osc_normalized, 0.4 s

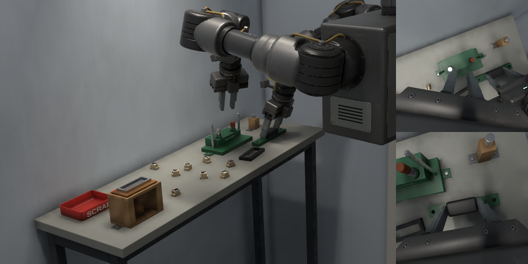R 595 -119 28, 37 8 -92, 21 -98 0, 67. L 638 27 144, 33 -14 -93, -39 -92 0, 24. Camera -863 1384 712, 74 -60 -31, -65 -76 -7

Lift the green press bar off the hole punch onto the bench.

[0.000, 0.000, 0.000, 0.000, 0.000, 0.000, -0.05, 0.015, -0.004, -0.054, 0.000, 0.000, 0.000, 0.56]
